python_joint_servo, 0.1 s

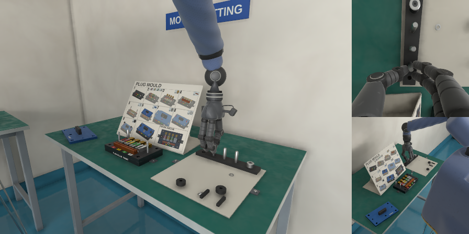R joints 100 31 -126 79 -66 14 -61, 873 -316 829, -6 -6 -100, -95 -31 7, 7, tips 0 -15 177, 15 14 178, -15 14 178. Torso joints 709. Base. Camera 378 -854 1136, 51 82 -26, 85 -53 -1
arm.servo_j([1.746, 0.548, -2.198, 1.388, -1.150, 0.238, -1.057])
arm.gripper.move(0.007)
arm.move_thumb(0.000, -0.015, 0.177)
arm.move_index(0.015, 0.014, 0.178)
arm.move_middle(-0.015, 0.014, 0.178)
torso.move(0.709)
base.move(0.000, 0.000, 0.000)

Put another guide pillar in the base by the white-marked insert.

arm.gripper.move(0.001)
arm.move_thumb(0.000, -0.013, 0.177)
arm.move_index(0.015, 0.013, 0.178)
arm.move_middle(-0.015, 0.009, 0.178)
